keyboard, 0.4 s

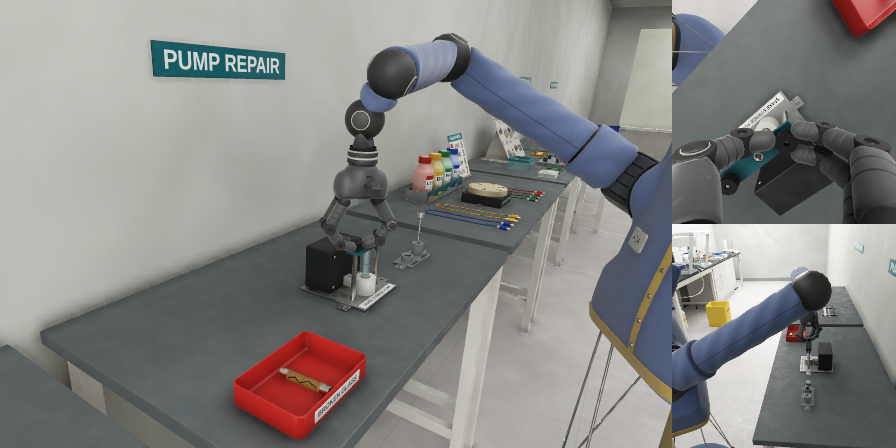R 59 341 886, 0 100 -1, -98 0 -22, 17, tips 0 -22 158, 15 17 160, -15 19 160. Camera 1289, 1 31 95, 100 -4 0

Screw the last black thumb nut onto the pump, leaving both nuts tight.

> a1 r3 w1 q23 z12 thumb 0 -3 0 index 0 7 0 middle 0 3 0
